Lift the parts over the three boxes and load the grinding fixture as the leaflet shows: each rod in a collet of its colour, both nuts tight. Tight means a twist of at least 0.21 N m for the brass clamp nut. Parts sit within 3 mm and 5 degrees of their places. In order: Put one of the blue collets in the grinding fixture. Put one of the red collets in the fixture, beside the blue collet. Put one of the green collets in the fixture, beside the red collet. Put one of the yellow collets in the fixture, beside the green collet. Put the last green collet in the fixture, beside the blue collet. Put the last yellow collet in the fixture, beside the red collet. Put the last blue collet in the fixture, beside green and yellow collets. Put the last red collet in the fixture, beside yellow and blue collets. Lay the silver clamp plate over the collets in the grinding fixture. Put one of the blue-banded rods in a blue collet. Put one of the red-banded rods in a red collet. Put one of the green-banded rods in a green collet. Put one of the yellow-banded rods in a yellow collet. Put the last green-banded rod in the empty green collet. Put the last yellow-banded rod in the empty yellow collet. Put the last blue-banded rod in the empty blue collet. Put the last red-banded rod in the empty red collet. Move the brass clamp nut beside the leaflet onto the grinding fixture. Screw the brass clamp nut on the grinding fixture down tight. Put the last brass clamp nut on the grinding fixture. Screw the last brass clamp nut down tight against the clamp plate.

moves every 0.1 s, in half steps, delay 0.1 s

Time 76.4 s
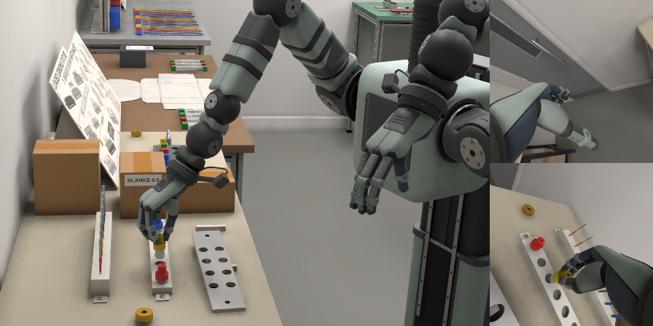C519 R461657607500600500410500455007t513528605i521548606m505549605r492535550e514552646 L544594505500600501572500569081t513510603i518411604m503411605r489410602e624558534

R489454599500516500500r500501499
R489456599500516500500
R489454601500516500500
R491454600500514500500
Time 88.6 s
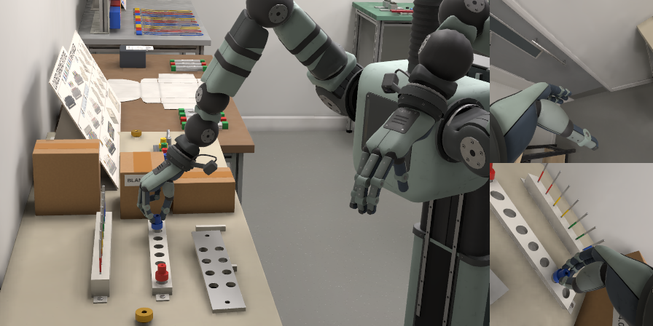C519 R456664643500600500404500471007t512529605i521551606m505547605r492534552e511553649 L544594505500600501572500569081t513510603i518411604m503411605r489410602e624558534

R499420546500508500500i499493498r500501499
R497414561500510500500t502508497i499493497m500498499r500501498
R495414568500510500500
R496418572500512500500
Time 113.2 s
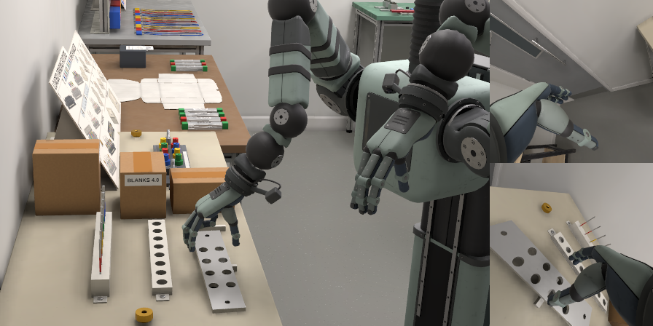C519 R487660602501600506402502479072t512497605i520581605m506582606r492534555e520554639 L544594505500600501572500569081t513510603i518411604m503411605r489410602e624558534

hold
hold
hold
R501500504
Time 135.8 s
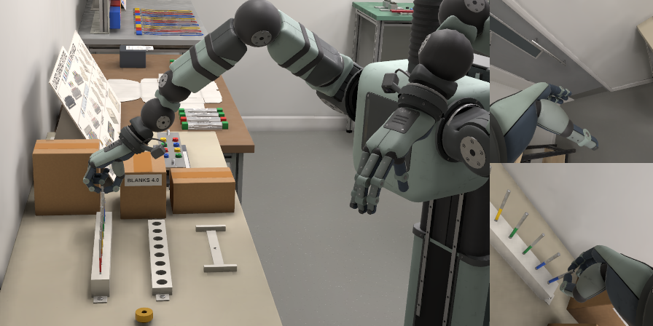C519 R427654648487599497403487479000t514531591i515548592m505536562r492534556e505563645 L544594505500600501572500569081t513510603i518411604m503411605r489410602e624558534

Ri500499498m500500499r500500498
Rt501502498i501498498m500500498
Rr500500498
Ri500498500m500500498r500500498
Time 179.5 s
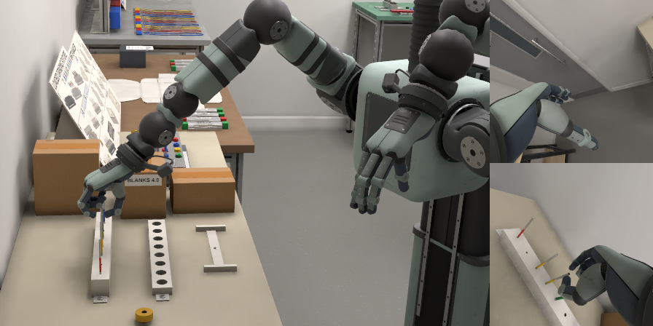C519 R432653611488599495408487464007t514525590i515553592m506536562r492534555e509561641 L544594505500600501572500569081t513510603i518411604m503411605r489410602e624558534

hold
hold
hold
Rt500501500i500498500
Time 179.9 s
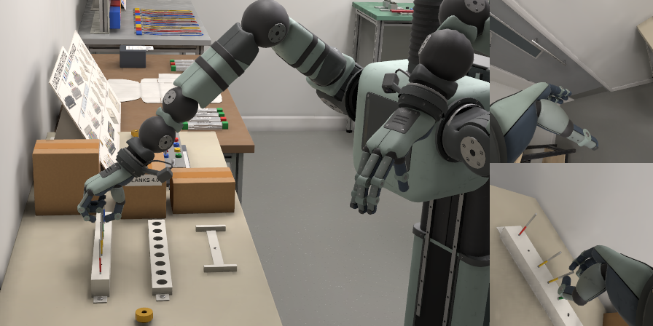C519 R432654611488599495408487464007t514525590i515553592m506536562r492534555e509562641 L544594505500600501572500569081t513510603i518411604m503411605r489410602e624558534

Rt500504500i500494500
Ri501494500
Ri501494500
Rt500503500i501494499
hold
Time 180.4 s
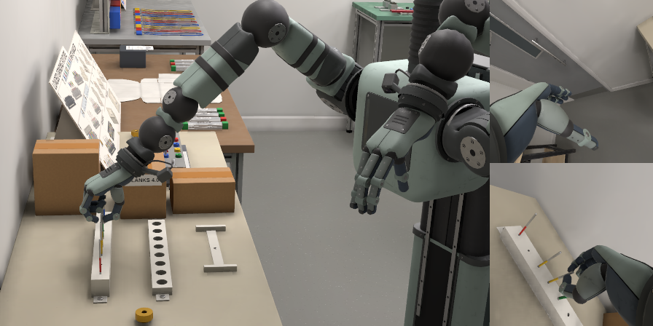C519 R432654611488599495408487464000t514529591i516547592m506536562r492534555e509562641 L544594505500600501572500569081t513510603i518411604m503411605r489410602e624558534

Rt500503500i500497499
Rt500500499i500499499
Rm500500499r500500499
Rt500501499i500498499m500500498r500500498
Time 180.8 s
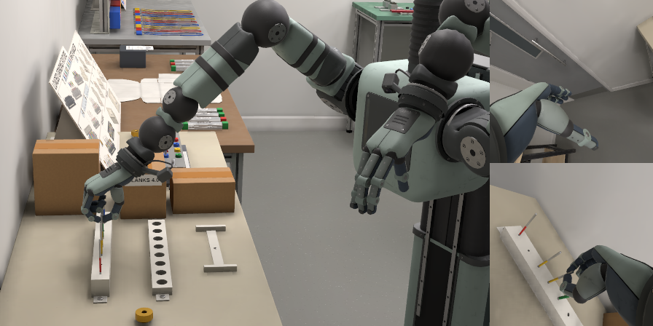C519 R432654611488599495408487464000t514530591i516544592m506536562r492534555e509562641 L544594505500600501572500569081t513510603i518411604m503411605r489410602e624558534

hold
Rm500500498
Rr500500499
R501496502
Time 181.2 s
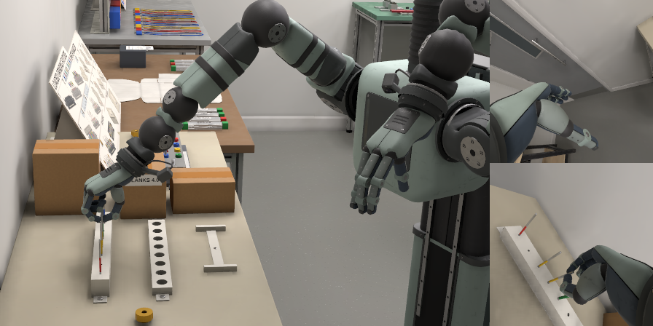C519 R432654611488599495408487464000t514530590i516544592m506536560r492534553e509562641 L544594505500600501572500569081t513510603i518411604m503411605r489410602e624558534

R502476501
R503454503
R501436504
R501426504
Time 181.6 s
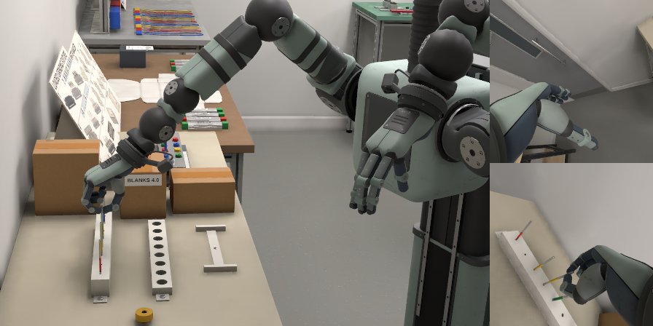C519 R432648611488599495408487463000t514530590i516544592m506536559r492534553e510559642 L544594505500600501572500569081t513510603i518411604m503411605r489410602e624558534

R501412502
R499404504
R500396515
R503402530
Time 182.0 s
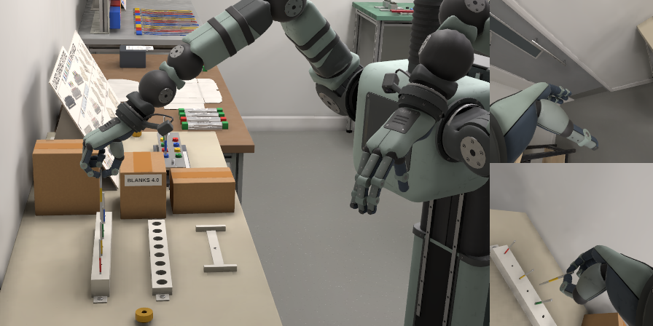C519 R432629611488599495408487464000t514530590i516544592m506536559r492534553e517551646 L544594505500600501572500569081t513510603i518411604m503411605r489410602e624558534

R506428559500506500500
R509460583500512500500
R510482599500514500500
R510494607500516500500
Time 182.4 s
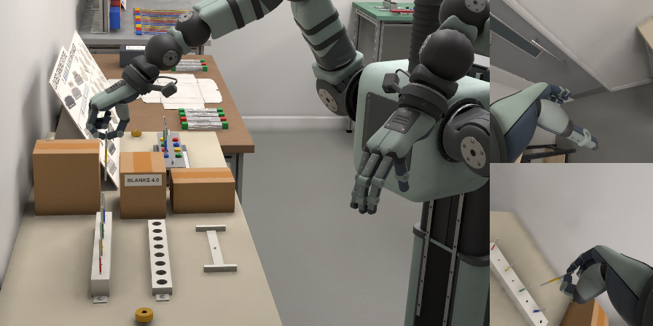C519 R434616624487599496406487469000t514530590i516544592m506536559r492534553e523542654 L544594505500600501572500569081t513510603i518411604m503411605r489410602e624558534

R512500613500516500500
R512500613500514500500
R512500613500514500500e507486538
R512498613500514500500
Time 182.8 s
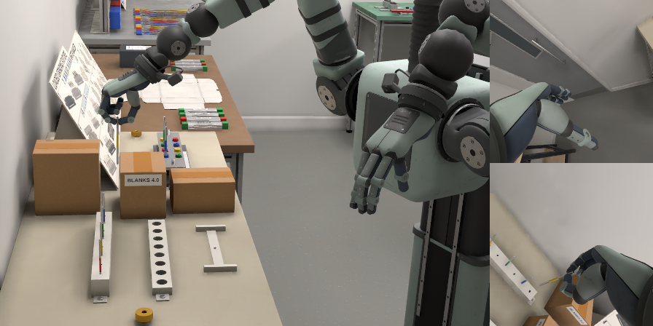C519 R436616648487599497403486479000t514530590i516544592m506536559r492534553e526537663 L544594505500600501572500569081t513510603i518411604m503411605r489410602e624558534

R512498613500514500500
R512500613500514500500
R512500613502516499500e501496531
R511500611502516499500e496502507
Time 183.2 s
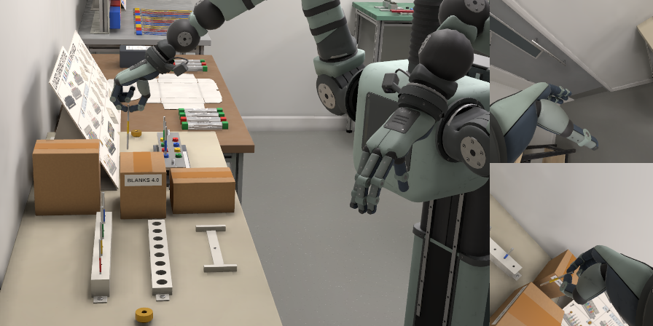C519 R438616672486599498401486490000t514530590i516544592m506536559r492534553e528534673 L544594505500600501572500569081t513510603i518411604m503411605r489410602e624558534

R511500611500514500500e486506494
R511498611500514500500e475510493
R511498611500516500500e472510504
R512500613500516500500e471512517
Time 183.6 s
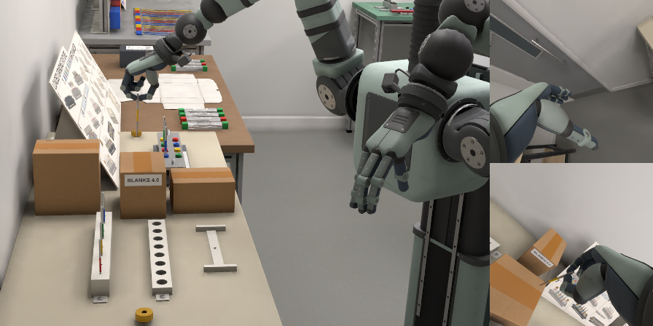C519 R440616695486599500401486501000t514530590i516544592m506536559r492534553e525535674 L544594505500600501572500569081t513510603i518411604m503411605r489410602e624558534

R514500613500514500500e475510534
R513500611500514500500e474510541
R512498613501514502500e470512542
R512498613501514502500
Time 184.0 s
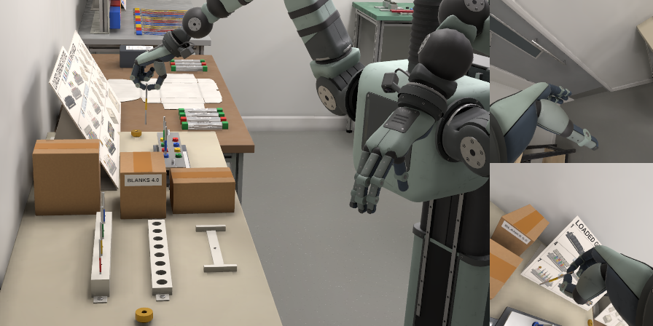C519 R443616719486599501402486512000t514530590i516544592m506536559r492534553e520537680 L544594505500600501572500569081t513510603i518411604m503411605r489410602e624558534

R511498611500514500500
R513500611500516500500e476522553
R513500611502516499500e475526549
R513498609502516499500e486522558
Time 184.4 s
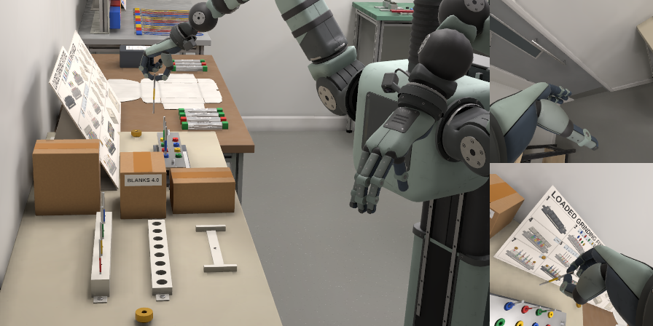C519 R445616743487599503404486522000t514530590i516544592m506536559r492534553e515540692 L544594505500600501572500569081t513510603i518411604m503411605r489410602e624558534

R511498605501516502500e491522561
R512504599501518502500e479530550
R511530582e474538547
R508560564500506500500
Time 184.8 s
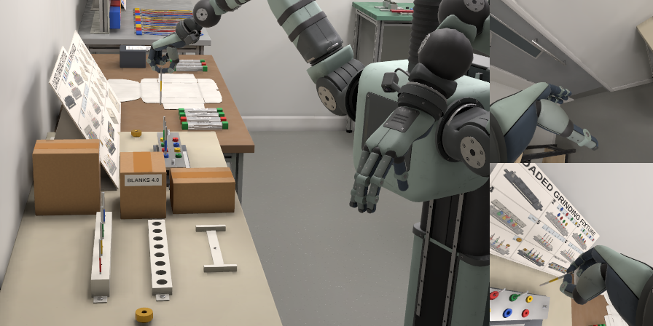C519 R447617765487599505407486534000t514530590i516544592m506536559r492534553e512545704 L544594506500600501572500569081t513510603i518411604m503411605r489410602e624558534

R506582536
R503586512
R504572499
R503550497
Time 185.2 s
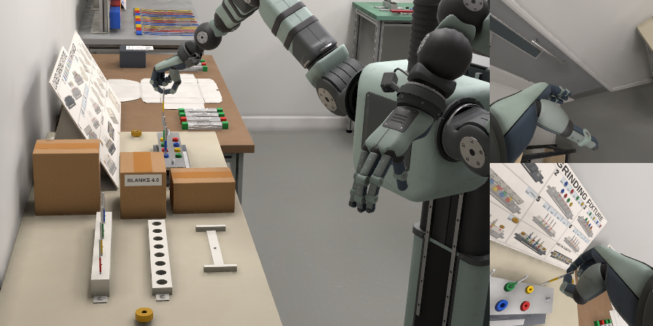C519 R447634772487599504407486535000t514530590i516544592m506536559r492534553e507554713 L543594506500600501572500569081t513510603i518411604m503411605r489410602e624558534

R504524499
R504508499
hold
hold
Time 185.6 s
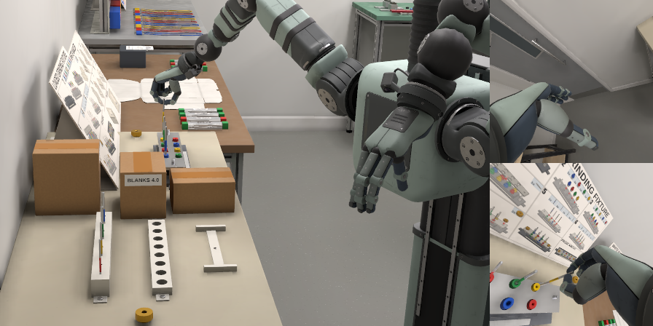C519 R447639771487599505407486535000t514530590i516544592m506536559r492534553e505557715 L543594506500600501572500569081t513510603i518411604m503411605r489410602e624558534

hold
hold
R504496499
R503496497
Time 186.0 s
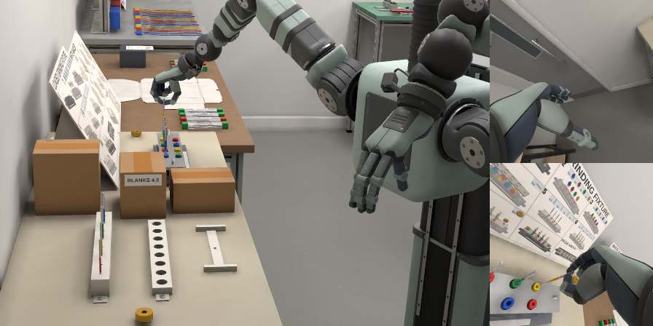C519 R447639771487599505407486535000t514530590i516544592m506536559r492534553e505557715 L543594505500600501572500569081t513510603i518411604m503411605r489410602e624558534

hold
hold
hold
R506502500
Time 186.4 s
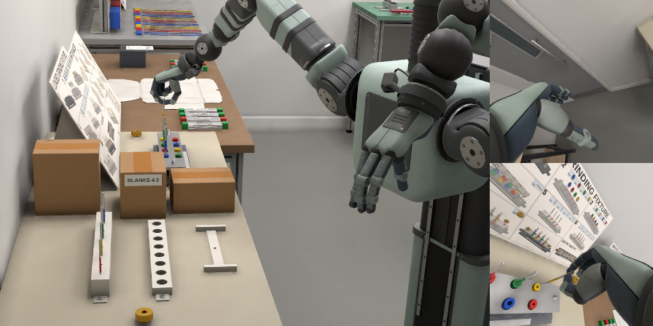C519 R448639771487599505407486535000t514530590i516544592m506536559r492534553e505557715 L543594505500600501572500569081t513510603i518411604m503411605r489410602e624558534

R508504500
R506506500
R502506501
hold
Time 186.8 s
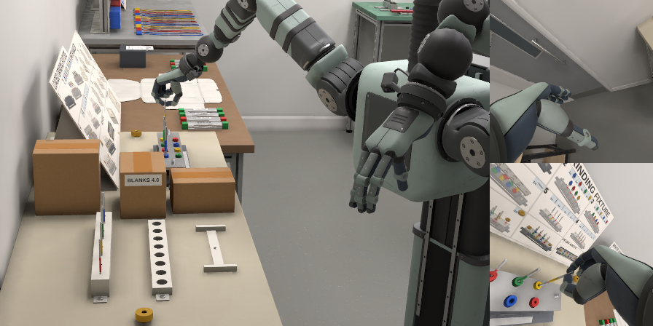C519 R448640771487599505407486535000t514530590i516544592m506536559r492534553e505557715 L543594505500600501572500569081t513510603i518411604m503411605r489410602e624558534

hold
hold
R501498498
R501496496
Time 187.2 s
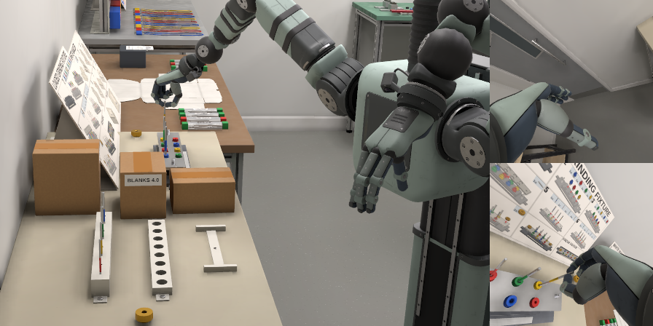C519 R448641771487599505407486535000t514530590i516544592m506536559r492534553e505558715 L543594506500600501572500569081t513510603i518411604m503411605r489410602e624558534

hold
R502498499
hold
hold
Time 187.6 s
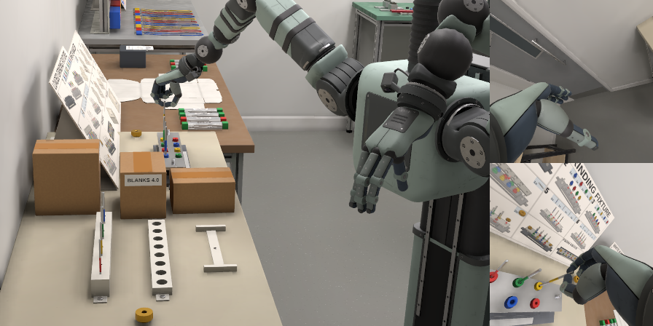C519 R448641771487599505407486535000t514530590i516544592m506536559r492534553e505557715 L543594505500600501572500569081t513510603i518411604m503411605r489410602e624558534

hold
R502502499
R500506500
R500508500
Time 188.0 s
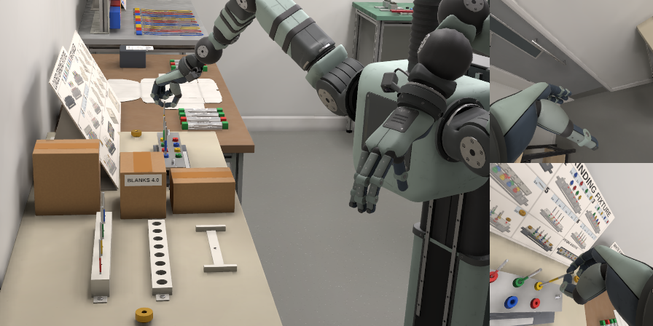C519 R448641771487599505407486535000t514530590i516544592m506536559r492534553e505558715 L543594505500600501572500569081t513510603i518411604m503411605r489410602e624558534

R502508501
hold
hold
hold
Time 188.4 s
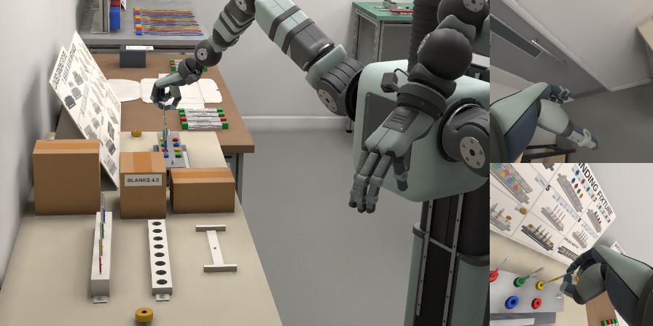C519 R448643771487599505407486535000t514530590i516544592m506536559r492534553e504559716 L543594506500600501572500569081t513510603i518411604m503411605r489410602e624558534

R502512499
R500524500
R501528502
R501524502
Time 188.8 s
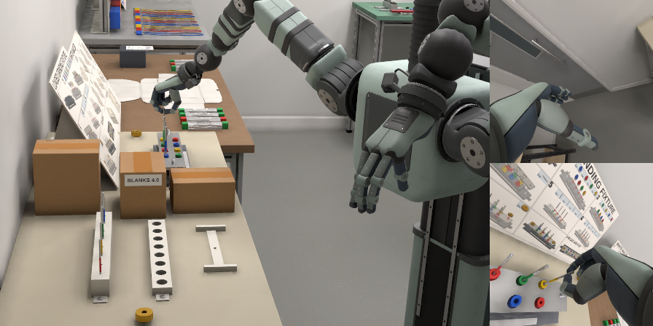C519 R447646771487599505407486535000t514530590i516544592m506536559r492534553e504560716 L543594505500600501572500569081t513510603i518411604m503411605r489410602e624558534

R502514501
hold
hold
Rt501501500i500499500
hold
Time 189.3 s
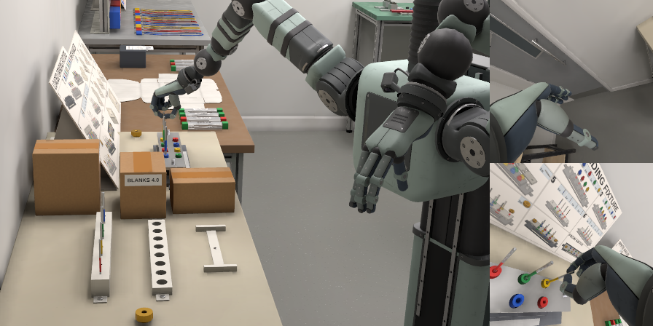C519 R447649771487599505407486535000t514530590i516543592m506536559r492534553e503562718 L543594506500600501572500569081t513510603i518411604m503411605r489410602e624558534

Rt500499500i500501500
hold
Rt500498500i500501500
Ri500502500
Rt500497500i500503500
Rt500495500i499508500m500500501r500500501
Rt500496500m500500502r500500502
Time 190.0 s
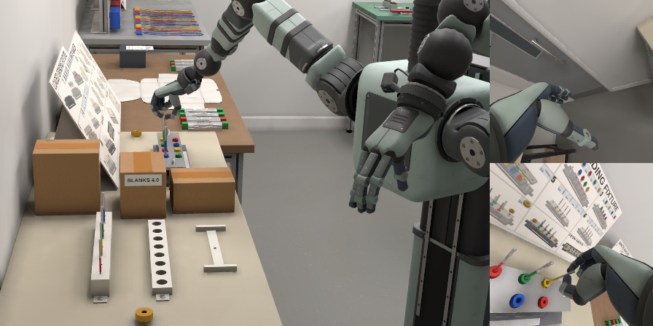C519 R447649771487599505407486535001t514528590i516546592m506536559r492534553e503562718 L543594505500600501572500569081t513510603i518411604m503411605r489410602e624558534

Rt500499500
Rt500501500m500500502r500500502
hold
hold
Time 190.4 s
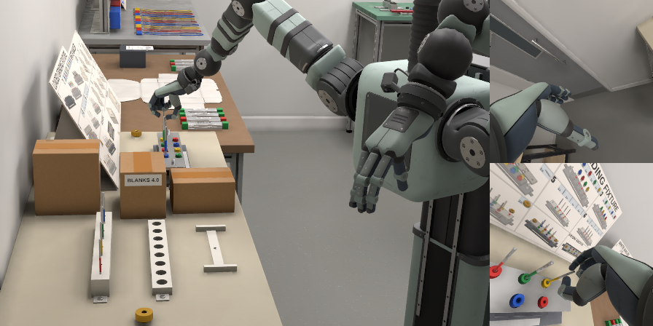C519 R447649771487599505407486535007t514525590i515553592m506536562r492534555e503562718 L543594505500600501572500569081t513510603i518411604m503411605r489410602e624558534

hold
R501494498
R502478493
R501462483500498500500
R496460451500492500500
R493468419500488500500
